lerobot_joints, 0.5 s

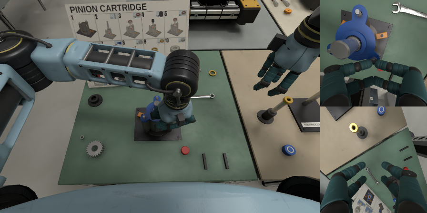R joints 93 78 -76 125 101 -103 -100, 371 -295 217, 1 1 -100, -86 51 0, 34, tips 19 -25 131, 19 25 131, -19 25 131, -19 -25 131. L joints 86 11 -91 113 -95 90 25, 309 -45 106, 1 0 -100, 23 -97 0, 3, tips 19 9 109, 19 -10 109, -19 -5 106, -19 5 107. Torso joints 661. Base. Camera 118 -3 544, 50 -1 -87, -3 -100 0
{"right_j1.pos": 93.3, "right_j2.pos": 77.9, "right_j3.pos": -75.9, "right_j4.pos": 125.5, "right_j5.pos": 100.7, "right_j6.pos": -103.2, "right_j7.pos": -100.3, "right_grip.pos": 30, "right_thumb_x.pos": 18.7, "right_thumb_y.pos": -25.0, "right_thumb_z.pos": 130.7, "right_index_x.pos": 18.6, "right_index_y.pos": 25.0, "right_index_z.pos": 131.2, "right_middle_x.pos": -18.6, "right_middle_y.pos": 24.7, "right_middle_z.pos": 131.1, "right_ring_x.pos": -18.6, "right_ring_y.pos": -24.8, "right_ring_z.pos": 130.6, "left_j1.pos": 85.6, "left_j2.pos": 10.5, "left_j3.pos": -90.8, "left_j4.pos": 112.9, "left_j5.pos": -95.0, "left_j6.pos": 90.3, "left_j7.pos": 25.5, "left_grip.pos": 3, "left_thumb_x.pos": 18.6, "left_thumb_y.pos": 9.0, "left_thumb_z.pos": 108.7, "left_index_x.pos": 18.6, "left_index_y.pos": -10.1, "left_index_z.pos": 109.0, "left_middle_x.pos": -18.6, "left_middle_y.pos": -4.8, "left_middle_z.pos": 106.4, "left_ring_x.pos": -18.6, "left_ring_y.pos": 4.8, "left_ring_z.pos": 106.9, "t1.pos": 661.1, "forward.pos": 0.0, "left.pos": 0.0, "turn_left.pos": 0.0}

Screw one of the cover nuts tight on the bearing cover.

{"right_j1.pos": 93.3, "right_j2.pos": 77.9, "right_j3.pos": -75.9, "right_j4.pos": 125.3, "right_j5.pos": 100.6, "right_j6.pos": -103.2, "right_j7.pos": -100.4, "right_grip.pos": 30, "right_thumb_x.pos": 18.7, "right_thumb_y.pos": -25.0, "right_thumb_z.pos": 130.7, "right_index_x.pos": 18.6, "right_index_y.pos": 24.9, "right_index_z.pos": 131.3, "right_middle_x.pos": -18.6, "right_middle_y.pos": 25.0, "right_middle_z.pos": 131.2, "right_ring_x.pos": -18.6, "right_ring_y.pos": -24.3, "right_ring_z.pos": 130.5, "left_j1.pos": 85.9, "left_j2.pos": 11.3, "left_j3.pos": -91.1, "left_j4.pos": 113.2, "left_j5.pos": -94.5, "left_j6.pos": 90.0, "left_j7.pos": 11.5, "left_grip.pos": 0, "left_thumb_x.pos": 18.6, "left_thumb_y.pos": -3.4, "left_thumb_z.pos": 97.9, "left_index_x.pos": 18.6, "left_index_y.pos": 8.5, "left_index_z.pos": 92.1, "left_middle_x.pos": -18.6, "left_middle_y.pos": 8.9, "left_middle_z.pos": 94.0, "left_ring_x.pos": -18.6, "left_ring_y.pos": -9.2, "left_ring_z.pos": 93.9, "t1.pos": 661.0, "forward.pos": 0.0, "left.pos": 0.0, "turn_left.pos": 0.0}
